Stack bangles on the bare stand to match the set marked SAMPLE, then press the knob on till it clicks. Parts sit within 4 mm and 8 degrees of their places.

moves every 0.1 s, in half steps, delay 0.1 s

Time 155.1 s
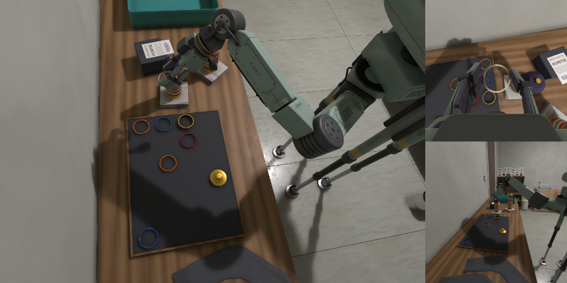C565 R479647377434575496502507600059e578631317

R503458581503522501500
R503484574
R503504554500504500500
R502512527
R501512509
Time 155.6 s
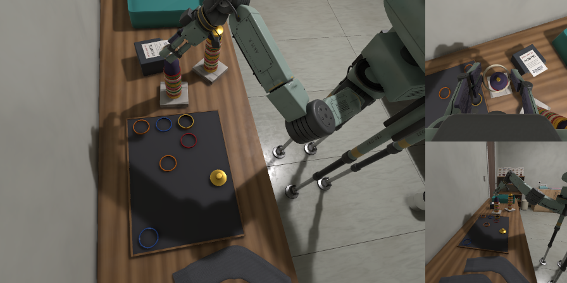C565 R480641395435575506516506599059e573627325

R499510503
hold
hold
hold
R500518500
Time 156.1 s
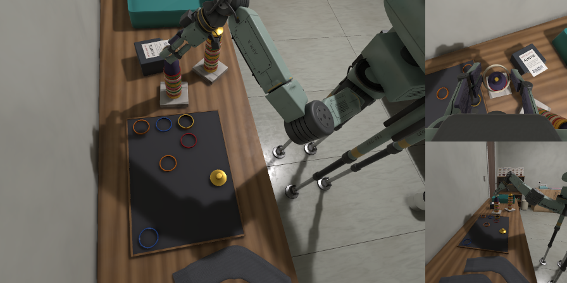C565 R480642396435575506516506599059e573628326

R500534500
R500544500
R500546500
R499548498
R500548500e497526490
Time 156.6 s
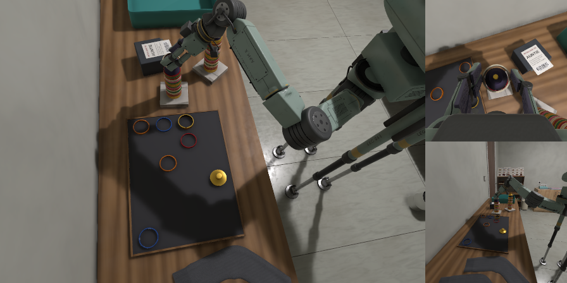C565 R480652396434575506516506599059e572632323

R502536499e496524493
R501522502
R500512500
R500508500500500500509
hold
